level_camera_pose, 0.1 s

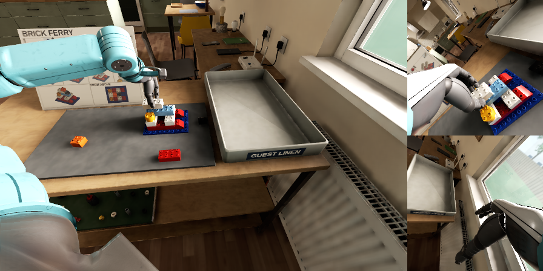R 284 77 132, 0 100 0, 56 0 83, 96, tips 15 -12 123, 21 106 124, 4 106 125. L -169 317 477, 0 100 1, 4 1 -100, 26, tips 15 -26 124, 22 -67 125, 4 -67 125. Base. Camera 427, 0 71 70, 100 0 0
R571519283500600500556500583096t500500500i500500500m500500500 L458579369500600501504501400026t500500500i500500500m500500500 B500500500

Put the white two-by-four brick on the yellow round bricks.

L458580369500600501505501400011t502477493i499514496m500509497
